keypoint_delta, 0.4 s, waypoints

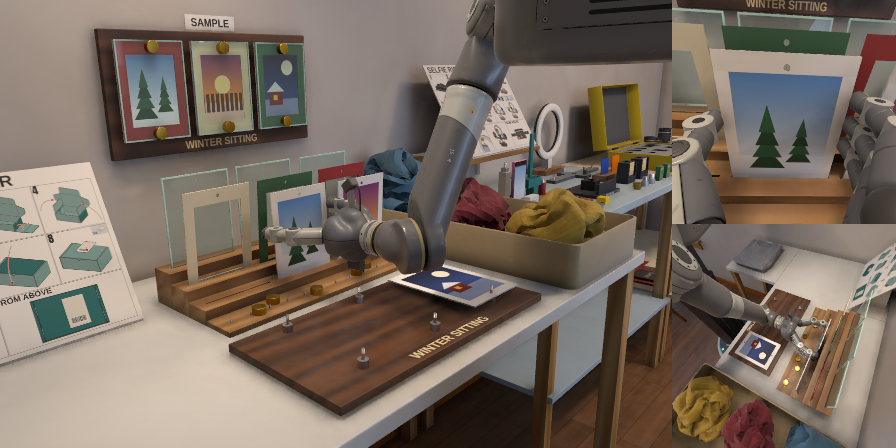R -69 280 1074, -69 5 72, 72 0 69, 137, tips 0 -81 176, 30 79 178, 0 80 179, -30 79 178. Camera 401, -1 25 97, 100 3 0

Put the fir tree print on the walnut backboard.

R500480500511500510489500490t500507501i500495501m500496501r500495501
